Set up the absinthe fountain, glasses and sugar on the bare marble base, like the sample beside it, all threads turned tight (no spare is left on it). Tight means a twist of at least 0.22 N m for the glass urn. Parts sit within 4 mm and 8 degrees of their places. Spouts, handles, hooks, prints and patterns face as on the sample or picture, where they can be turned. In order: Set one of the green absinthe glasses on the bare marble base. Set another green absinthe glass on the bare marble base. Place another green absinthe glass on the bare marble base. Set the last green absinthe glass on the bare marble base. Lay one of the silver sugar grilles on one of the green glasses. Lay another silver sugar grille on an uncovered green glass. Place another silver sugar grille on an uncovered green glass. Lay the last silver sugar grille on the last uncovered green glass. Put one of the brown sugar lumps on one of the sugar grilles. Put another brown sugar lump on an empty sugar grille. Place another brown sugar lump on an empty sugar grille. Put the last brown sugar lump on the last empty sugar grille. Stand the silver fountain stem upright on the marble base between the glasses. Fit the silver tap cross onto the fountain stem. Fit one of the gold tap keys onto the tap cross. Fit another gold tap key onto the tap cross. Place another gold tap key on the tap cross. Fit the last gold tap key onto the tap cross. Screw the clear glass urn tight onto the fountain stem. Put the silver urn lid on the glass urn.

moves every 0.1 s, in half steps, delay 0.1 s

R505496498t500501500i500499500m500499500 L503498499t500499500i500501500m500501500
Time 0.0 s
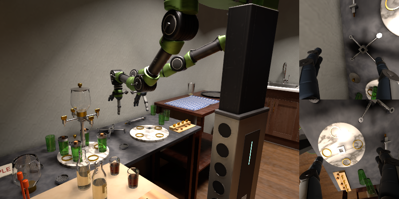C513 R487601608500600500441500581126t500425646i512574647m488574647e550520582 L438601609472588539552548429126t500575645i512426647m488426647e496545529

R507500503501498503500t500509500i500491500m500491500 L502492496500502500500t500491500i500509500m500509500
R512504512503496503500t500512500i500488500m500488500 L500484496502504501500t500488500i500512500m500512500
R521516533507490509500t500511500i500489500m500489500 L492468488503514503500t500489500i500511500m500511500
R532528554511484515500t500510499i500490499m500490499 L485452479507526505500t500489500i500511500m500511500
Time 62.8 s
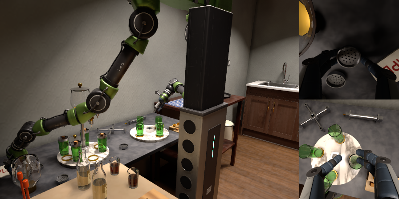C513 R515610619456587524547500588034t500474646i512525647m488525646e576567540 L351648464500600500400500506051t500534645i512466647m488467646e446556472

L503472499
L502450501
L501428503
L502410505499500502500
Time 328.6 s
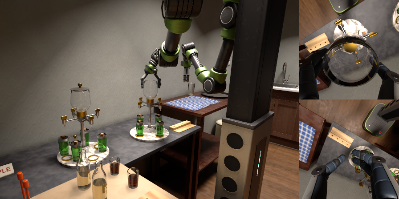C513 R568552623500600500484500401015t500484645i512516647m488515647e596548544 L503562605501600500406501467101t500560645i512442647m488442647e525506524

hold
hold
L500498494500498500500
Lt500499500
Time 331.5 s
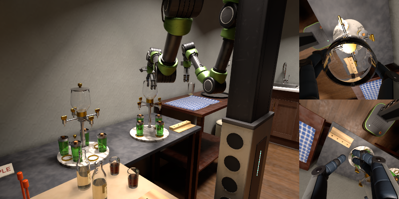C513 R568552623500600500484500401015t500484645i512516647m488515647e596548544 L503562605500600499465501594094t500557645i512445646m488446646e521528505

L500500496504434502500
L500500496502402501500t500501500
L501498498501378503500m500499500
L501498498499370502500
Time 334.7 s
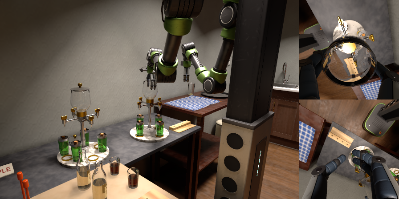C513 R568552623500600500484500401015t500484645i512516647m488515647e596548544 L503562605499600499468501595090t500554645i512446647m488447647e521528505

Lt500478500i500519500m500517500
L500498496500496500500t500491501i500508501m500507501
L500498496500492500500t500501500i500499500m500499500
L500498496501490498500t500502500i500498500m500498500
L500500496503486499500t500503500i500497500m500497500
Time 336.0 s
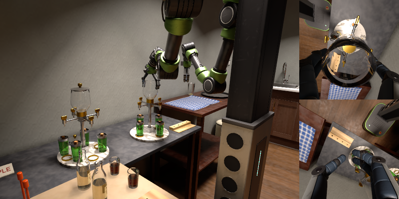C513 R568552623500600500484500401015t500484645i512516647m488515647e596548544 L503562604500600500416500554100t500560645i512442647m488443647e524524510

hold
hold
Lt500493501i500505500m500505500
L501498498
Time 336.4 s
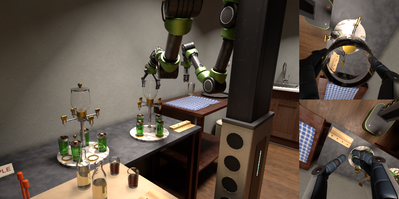C513 R568552623500600500484500401015t500484645i512516647m488515647e596548544 L503562604500600500415500552099t500559645i512442647m488443647e524523510

Lt500494500i500505500m500505500
Lt500496500i500503500m500503500
Lt500481500i500514501m500514501
Lt500467498i500525500m500525500
L500498496500504500500t500461495i500530499m500531499
L500498496500514500500
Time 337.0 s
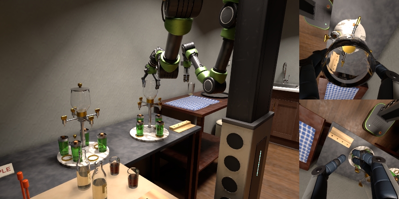C513 R568552623500600500484500401015t500484645i512516647m488515647e596548544 L503562604500600500415500552091t500554645i512446647m488446647e524523511

L502498496500524500500t500461494i500532498m500532498
L502498496500530500500m500533497
L502498496500528500500
L500498496502520501500
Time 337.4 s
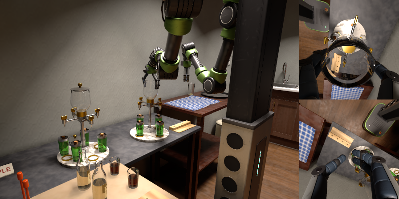C513 R568552623500600500484500401015t500484645i512516647m488515647e596548544 L503562604500600499422500562090t500553645i512446647m488446647e524524509

hold
hold
hold
hold
L501498498500512500500
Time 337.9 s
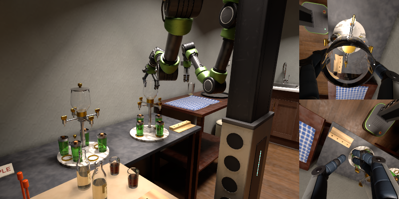C513 R568552623500600500484500401015t500484645i512516647m488515647e596548544 L503562604500600500426500567090t500553645i512446647m488446647e524525508

L501498498500522500500
L500498496500530500500
L500498496500532500500
L500498496500524500500
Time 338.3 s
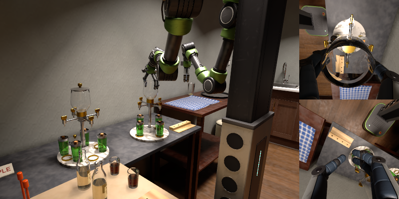C513 R568552623500600500484500401015t500484645i512516647m488515647e596548544 L503562605500600499432500573090t500553645i512446647m488446647e523526508

hold
hold
hold
hold
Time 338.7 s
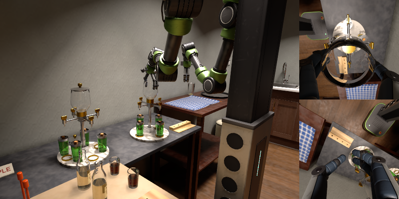C513 R568552623500600500484500401015t500484645i512516647m488515647e596548544 L503562604500600499440501580090t500553645i512446647m488446647e523526507

L502498496501512498500
L502498496501522498500
L502498496500530500500
L500498496500532500500
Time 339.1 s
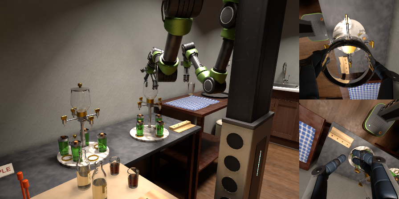C513 R568552623500600500484500401015t500484645i512516647m488515647e596548544 L503562605500600499444501583090t500553645i512446647m488446647e522527506

L500498496500524500500
hold
hold
hold
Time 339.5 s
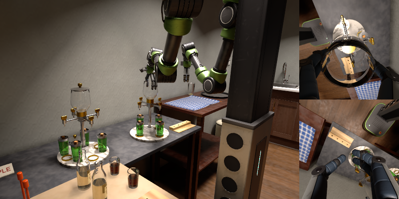C513 R568552623500600500484500401015t500484645i512516647m488515647e596548544 L503562604500600499456501590090t500553645i512446647m488446647e521528505

hold
L502498496500496500500t500470497i500524499m500525499
L502498496500492500500t500490501i500508501m500508501
L502498496502484501500t500501500i500499500m500499500
L502498496502472501500t500502500i500498500m500498500
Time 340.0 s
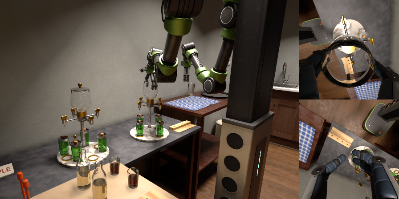C513 R568552623500600500484500401015t500484645i512516647m488515647e596548544 L503562604500600499455501589091t500554645i512445647m488445647e522528505

L502498496502436501500t500503500i500497500m500497500
L502498496500398500500i500497500m500497500
L502498496500370500500t500502500m500498500
L501496498502356501500i500501500m500501500
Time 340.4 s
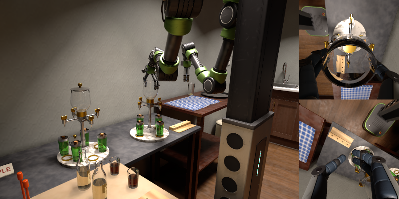C513 R568552623500600500484500401015t500484645i512516647m488515647e596548544 L503562604501600499426501567099t500558645i512442647m488442647e523526507

L500496500501350503500i500501500m500501500
L498496499501350503500
L497496497499356502500
L497496497499364502500t500501500
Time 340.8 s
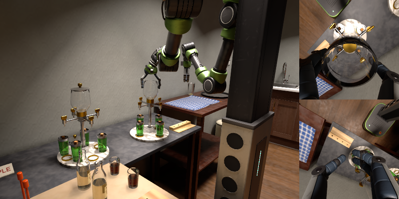C513 R568552623500600500484500401015t500484645i512516647m488515647e596548544 L503562605501600500400501492100t500559645i512442647m488442647e525515518

L498494495499394502500
L499494493499434502500
L499496491499470502500
hold
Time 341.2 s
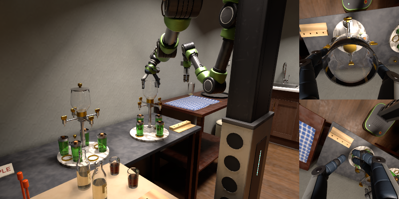C513 R568552623500600500484500401015t500484645i512516647m488515647e596548544 L503562605500600500418500442101t500560645i512442647m488442647e524497528

hold
hold
L500498496500522500500t500493501i500505500m500505500
L500498496500542500500
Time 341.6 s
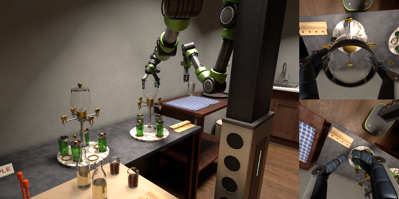C513 R568552623500600500484500401015t500484645i512516647m488515647e596548544 L503562605500600500421500439101t500560645i512442647m488442647e523495529

L500498496500560500500t500498501i500505500m500505500
L500498494500566500500t500493501i500505501m500505501
L500498494500568500500t500478500i500515501m500515501
L500498494502568501500t500463496i500525499m500525499
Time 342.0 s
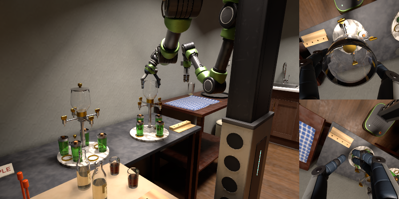C513 R568552623500600500484500401015t500484645i512516647m488515647e596548544 L503562605500600500406500466093t500557646i512446647m488447647e525505525

L500498496502568501500t500460495i500529498m500529498
L500498496502568501500t500461494i500532497m500531497
L500498496500570500500t500464496i500530498m500529498
L500498496500570500500t500466496i500528498m500528498
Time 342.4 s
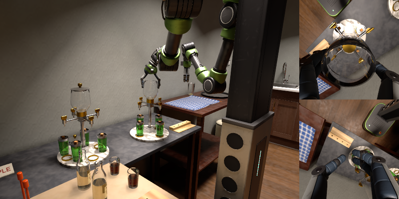C513 R568552623500600500484500401015t500484645i512516647m488515647e596548544 L503562605500600500400500503090t500554645i512446647m488447647e525514518

L500498496500570500500t500468497i500527499m500526499
L500498496502568501500t500470498i500526499m500525499
L500498496502568501500t500471498i500525499m500524499
L500498496502568501500
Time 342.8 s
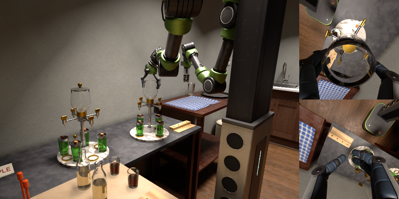C513 R568552623500600500484500401015t500484645i512516647m488515647e596548544 L503562604500600500407500536090t500554645i512446647m488447647e525521513

L500498496500568500500i500524499
L500498496500568500500
L499498497502568501500
L499498497502566501500
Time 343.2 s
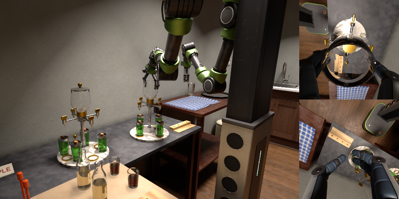C513 R568552623500600500484500401015t500484645i512516647m488515647e596548544 L503562604500600500430501572090t500554645i512446647m488447647e524525508

L500496496502554501500
L500496496502540501500
L500496496502530501500
L499498497502526501500
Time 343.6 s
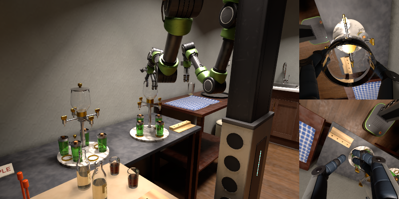C513 R568552623500600500484500401015t500484645i512516647m488515647e596548544 L503562604500600500454500589090t500554645i512446647m488447647e522528505

L499498497500524500500
L499496497502522501500
L500496496502516501500
hold
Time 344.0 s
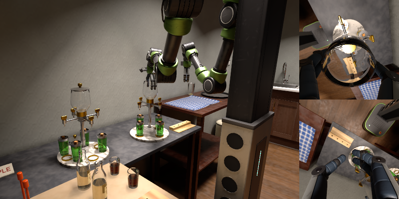C513 R568552623500600500484500401015t500484645i512516647m488515647e596548544 L503562604500600500466500594090t500554645i512446647m488447647e521528505

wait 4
L501496498
hold
hold
hold
L500496496500496500500t500479499i500518500m500517500
L500496496502492501500t500493500i500506500m500506500
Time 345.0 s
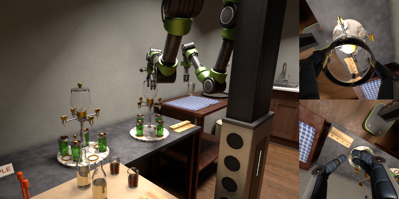C513 R568552623500600500484500401015t500484645i512516647m488515647e596548544 L503562604500600500468500595090t500554645i512446647m488447647e521528505

L500496496502488501500t500501500i500499500m500499500
L502496496502482501500t500502500i500498500m500498500
L502496496502450501500t500503500i500497500m500497500
L502498496500416500500i500497500
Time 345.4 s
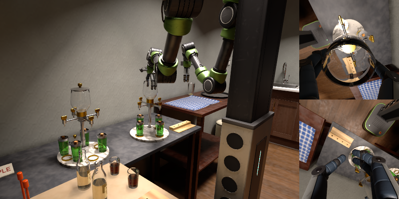C513 R568552623500600500484500401015t500484645i512516647m488515647e596548544 L503562605500600500461500592095t500557645i512444647m488444647e521528505

L500500496500386500500t500502500i500498500
L499500497500374500500i500501500
L501498498501368503500i500501500
L499496497501368503500
